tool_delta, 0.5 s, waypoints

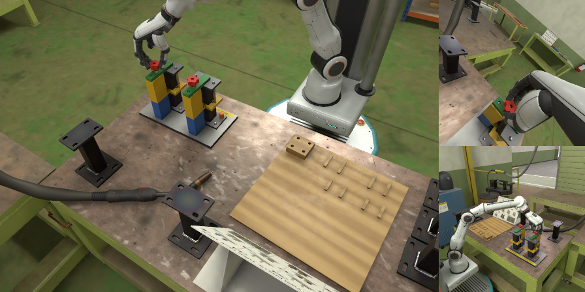R -265 730 1032, -1 100 -2, -96 0 29, 26, tips 22 44 176, 33 93 178, 10 90 178, -14 61 79, -31 59 72. Base. Camera 981, -4 76 65, 100 5 0

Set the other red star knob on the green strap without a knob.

R500499500500500500503t500498500i500501500m500501500r500501499l500500500 B500500500
